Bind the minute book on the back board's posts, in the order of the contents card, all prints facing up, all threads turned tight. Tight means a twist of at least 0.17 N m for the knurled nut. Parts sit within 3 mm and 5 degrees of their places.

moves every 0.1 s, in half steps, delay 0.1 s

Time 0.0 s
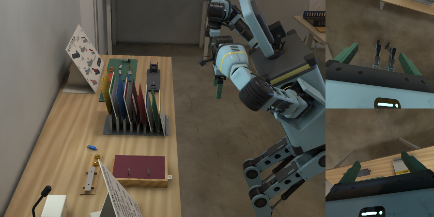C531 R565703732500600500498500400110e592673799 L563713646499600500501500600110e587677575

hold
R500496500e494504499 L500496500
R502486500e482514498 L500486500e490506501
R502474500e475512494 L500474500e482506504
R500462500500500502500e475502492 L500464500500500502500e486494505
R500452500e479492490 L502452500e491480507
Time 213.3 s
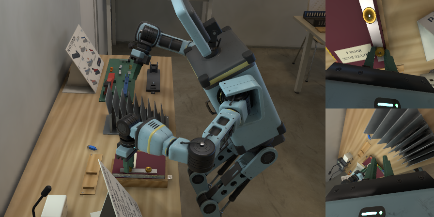C531 R469719681468586461545550574018e485702774 L471771579500600500447500415024e538720539

L500500500500608500500
L500500500500608500500
L500500500500610500500
L500500500500610500500
L500500500500608500500e500490498
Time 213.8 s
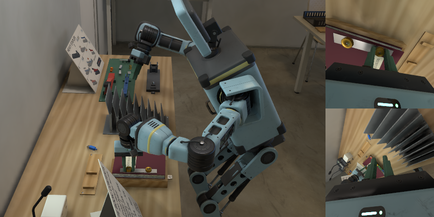C531 R469719681468586461545550574018e485702774 L472771579500600500400500502024e538719539

L500500500500608500500
L500500500500610500500
L500500500502606500500
L500500500502580500500
L500500500500552500500
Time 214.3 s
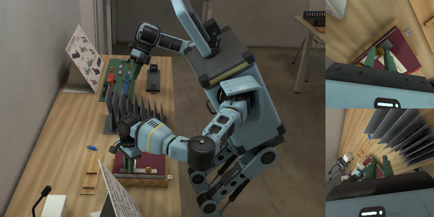C531 R469719681468586461545550574018e485702774 L472771579500600500449500586023e538718539

L500500500500540500500
L500500500500484500500
hold
hold
hold
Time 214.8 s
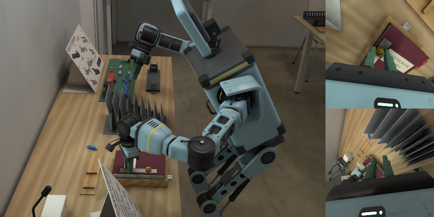C531 R469719681468586461545550574018e485702774 L472771579500600500461500592023e538719539

hold
L500500500500498500517
L500496500
L502486500
L506478501500496500500
L522478500500484500500
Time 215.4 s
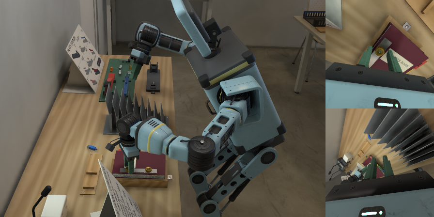C531 R469719681468586461545550574018e485702774 L472770579500600500460500592040e538718539

L544482500500470500500
L560490501500464500500
L568498502500464500500
L562506501502464498500
L550514500502464498500
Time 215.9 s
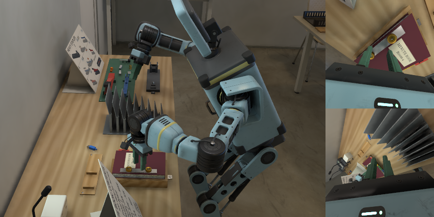C531 R469719681468586461545550574018e485702774 L482766579500600500441500581040e547717534

L530522499500464498500
L512526499500466500500
L504518500500480500500
hold
hold
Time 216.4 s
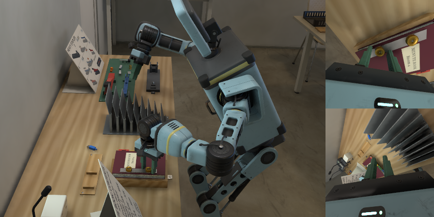C531 R469719681468586461545550574018e485702774 L492771579500600500418500557040e553718532

L500500500500540500460e498492500
L498500500500580500500
L498500500500594500500
L500500502500596500500
L500500502500596500500
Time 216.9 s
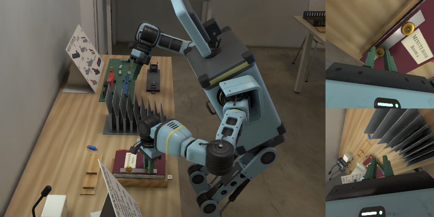C531 R469719681468586461545550574018e485702774 L492771579500600500445500584023e553717532

L500500502500592502500
L500500502502570502500
L500500500500482500500
hold
hold
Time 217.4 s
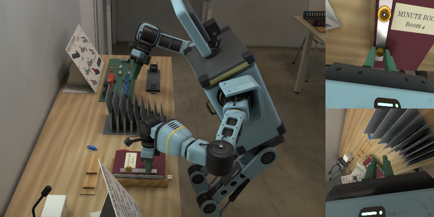C531 R469719681468586461545550574018e485702774 L492771579500600500503500600023e553718532

hold
hold
L500498500500498500517
L500496500
L500484500
L502472498
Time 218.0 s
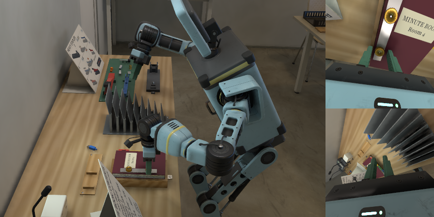C531 R469719681468586461545550574018e485702774 L492770579500600500496500600040e553718532

L507452493
L511438487
L518432479
L525430472
L529434466
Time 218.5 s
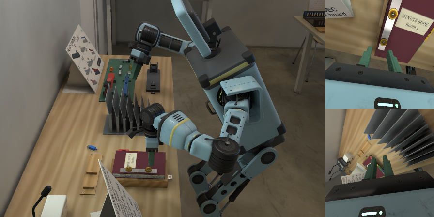C531 R469719681468586461545550574018e485702774 L495755575500600500496500600040e556713531

L533438463
L536442459
L536446457
L531458463
L525470472
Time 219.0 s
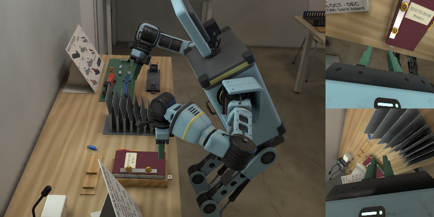C531 R469719681468586461545550574018e485702774 L504739565499600500496500600040e567708528

L513484485
L505496494
hold
hold
hold
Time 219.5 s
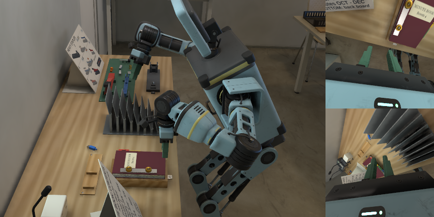C531 R469719681468586461545550574018e485702774 L507736562500600500496500600040e571707527

hold
hold
hold
hold
hold
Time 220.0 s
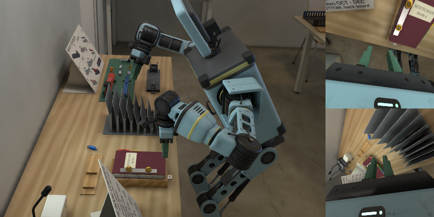C531 R469719681468586461545550574018e485702774 L507736562500600500496500600040e571707527

hold
hold
hold
hold
hold
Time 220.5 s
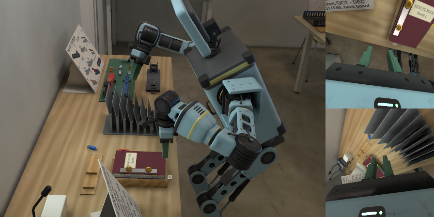C531 R469719681468586461545550574018e485702774 L507736562500600500496500600040e571707527

hold
hold
hold
hold
hold
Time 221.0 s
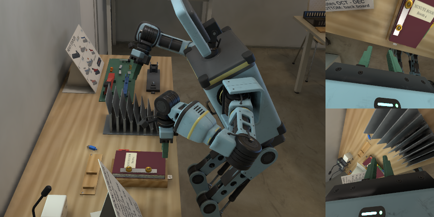C531 R469719681468586461545550574018e485702774 L507736562500600500496500600040e571707527

done
